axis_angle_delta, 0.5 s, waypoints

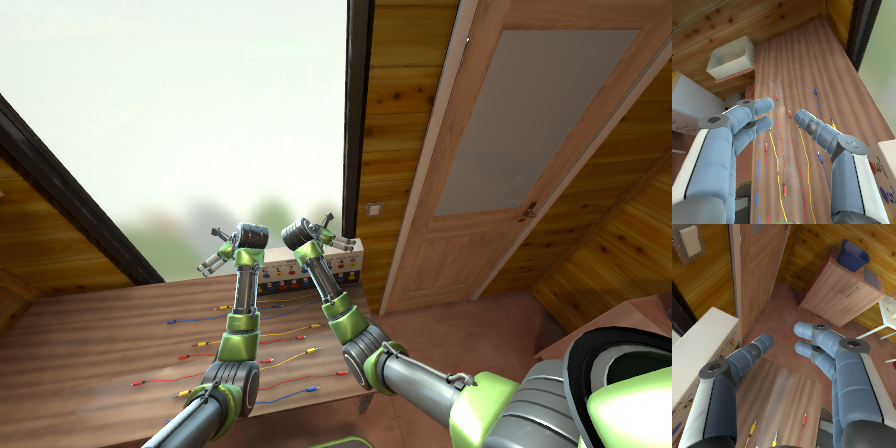R 657 -155 446, 10 -83 -55, -85 -35 38, 23, tips 0 -20 145, 12 19 146, -12 19 146. L 635 311 447, -8 84 -54, 91 -17 -39, 23, tips 0 20 146, 12 -20 147, -12 -20 147. Base. Head -10 41. Camera 123 -15 1029, 73 -13 -67, -18 -98 0

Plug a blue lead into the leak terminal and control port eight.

right position: -0.2 0.1 0.1; rotation: -0.46 -0.86 0.23 0.1; gripper: 2.3; thumb: 0.0 0.0 0.0; index: 0.0 0.0 0.0; middle: 0.0 0.0 0.0
left position: -0.3 0.1 0.1; rotation: -0.44 -0.88 -0.18 0.1; gripper: 2.4; thumb: 0.0 0.0 0.0; index: 0.0 0.0 0.0; middle: 0.0 0.0 0.0
base: 1.9 0.1 -1.3
